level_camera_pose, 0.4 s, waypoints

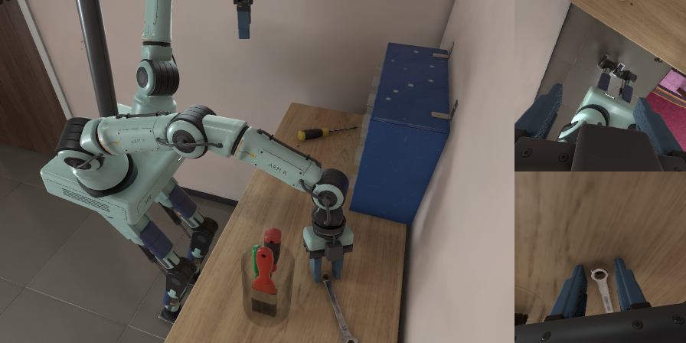R 151 746 475, 5 97 -22, 98 0 19, 36. L -36 403 1025, 0 100 0, -2 0 -100, 94. Camera 761, 0 67 74, 100 1 0
R538686369505597478598500519036 L491601506500600500498500400094

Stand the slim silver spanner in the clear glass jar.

R537687368505597478598500519036
